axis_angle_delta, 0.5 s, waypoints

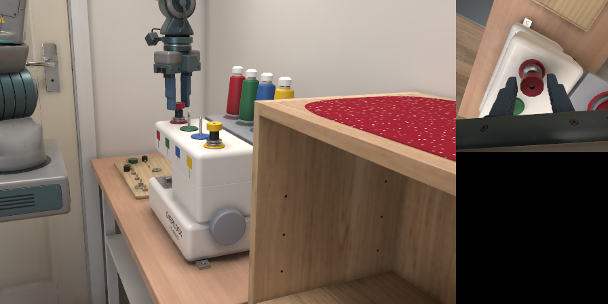R 429 -81 971, 0 0 -100, 85 53 0, 39. Camera 114 -1116 1160, 38 88 -27, 92 -39 2

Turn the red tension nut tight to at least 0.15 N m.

position: 0.0 0.0 0.0; rotation: 0.00 0.00 -1.00 5.9; gripper: 0.0
